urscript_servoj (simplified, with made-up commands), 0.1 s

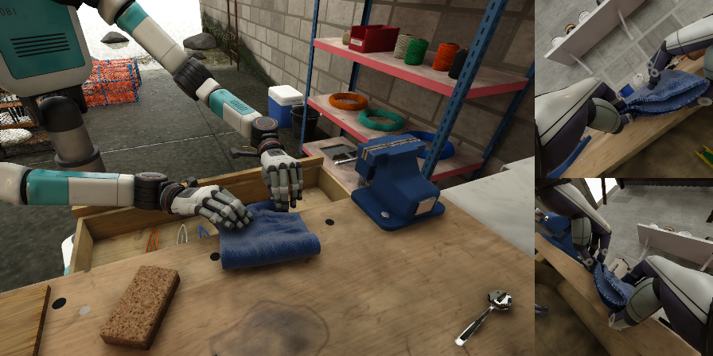R joints 36 16 -66 71 -71 -47 114, 653 -7 161, 84 9 -54, 54 6 84, 57, tips 15 10 122, 21 82 123, 4 83 123, -13 84 120, -28 88 105. L joints 40 20 -37 56 125 -27 -93, 698 77 176, 52 -48 -71, -52 48 -71, 3, tips 21 -43 123, 22 -62 123, 10 -59 125, -13 -49 119, -28 -51 106. Torso joints 475. Camera 915 -318 566, -44 69 -58, 84 55 2
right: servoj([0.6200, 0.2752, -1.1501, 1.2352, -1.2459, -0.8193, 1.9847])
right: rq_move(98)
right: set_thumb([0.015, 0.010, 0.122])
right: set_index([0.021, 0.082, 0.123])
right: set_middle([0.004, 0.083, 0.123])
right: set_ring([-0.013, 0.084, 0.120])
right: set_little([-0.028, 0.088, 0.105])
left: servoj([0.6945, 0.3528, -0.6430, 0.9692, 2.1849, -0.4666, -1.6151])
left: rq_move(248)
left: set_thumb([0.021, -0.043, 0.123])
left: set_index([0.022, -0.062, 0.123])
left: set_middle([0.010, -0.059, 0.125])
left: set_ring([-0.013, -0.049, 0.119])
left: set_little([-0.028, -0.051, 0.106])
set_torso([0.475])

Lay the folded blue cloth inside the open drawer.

right: servoj([0.6111, 0.2842, -1.1317, 1.2938, -1.1680, -0.8116, 1.8925])
right: rq_move(121)
right: set_thumb([0.015, 0.016, 0.122])
right: set_index([0.021, 0.079, 0.123])
right: set_middle([0.004, 0.079, 0.123])
right: set_ring([-0.013, 0.080, 0.120])
right: set_little([-0.028, 0.081, 0.107])
left: servoj([0.6941, 0.3517, -0.6416, 0.9680, 2.1854, -0.4674, -1.6177])
left: rq_move(255)
left: set_thumb([0.022, -0.083, 0.096])
left: set_index([0.019, -0.035, 0.113])
left: set_middle([0.005, -0.041, 0.116])
left: set_little([-0.028, -0.052, 0.106])
